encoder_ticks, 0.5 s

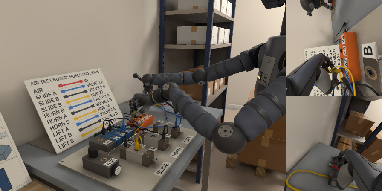R joints 62 22 -45 39 6 -89 126, 707 -434 844, 35 -13 -93, -34 -94 0, 14, tips 17 26 106, 17 68 108, 6 43 75, -10 40 66, -22 39 59. L joints 47 21 -53 94 10 -59 -17, 676 67 920, 68 35 -64, -50 86 -6, 1, tips 17 -34 106, 19 -55 109, 6 -46 63, -11 -43 56, -22 -42 51. Torso joints 676. Base. Camera 448 938 1251, 18 -95 -25, -98 -19 0
2750,2293,1534,2494,2118,1030,3478,14,17,26,106,17,68,108,6,43,75,-10,40,66,-22,39,59,2580,2282,1450,3121,2164,1380,1855,1,17,-34,106,19,-55,109,6,-46,63,-11,-43,56,-22,-42,51,676,0,0,2048

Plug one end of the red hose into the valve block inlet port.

2752,2276,1532,2463,2112,1048,3486,14,17,26,106,18,67,108,6,43,75,-10,40,66,-21,39,59,2584,2280,1451,3119,2166,1378,1853,0,20,-55,93,24,-33,92,6,-46,64,-11,-43,56,-22,-42,51,676,0,0,2048
